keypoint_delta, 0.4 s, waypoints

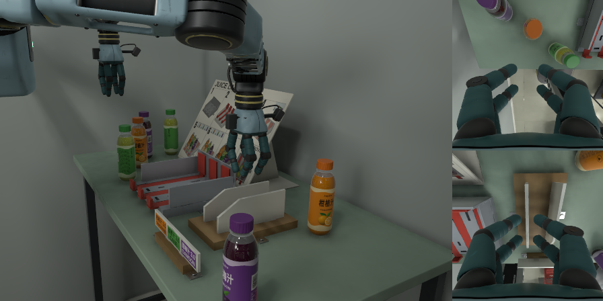R 50 270 826, 0 100 0, 50 0 -87, 17, tips 18 -17 131, 19 16 131, -19 16 131, -19 -16 131. L -338 149 1178, 0 100 0, 50 0 -86, 30, tips 19 23 131, 19 -23 131, -19 -23 131, -19 23 131. Base. Camera 397, 0 27 96, 100 -1 0

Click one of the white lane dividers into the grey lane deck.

R495548497506500491494500511t500506499i500494500m500494500r500506500 L500500500503500496498500504t500499500i500500500m500500500r500500500 B500500500
